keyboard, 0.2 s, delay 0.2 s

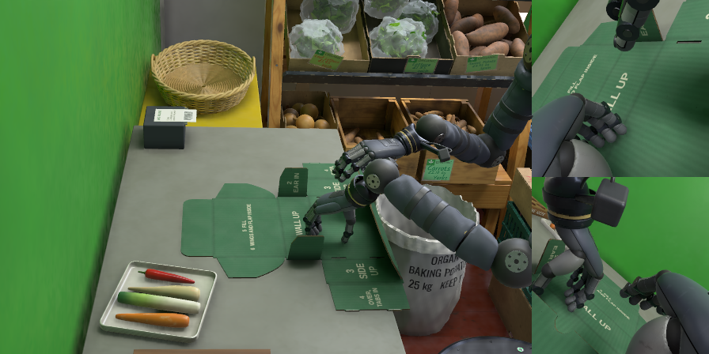R 262 865 1400, -50 84 -20, -78 -54 -32, 90, tips 16 -1 126, 21 103 125, 4 103 126, -13 104 122, -27 100 105. L 197 936 1297, 1 100 -1, 85 -1 -52, 52, tips 15 -13 124, 21 -81 126, 4 -80 125, -12 -81 122, -28 -83 109. Base. Camera 954, 3 52 85, 100 -5 0

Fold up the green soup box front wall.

R> d26 f1 w33 i2 q4 l6 z6 thumb 0 -1 -1 L> x3
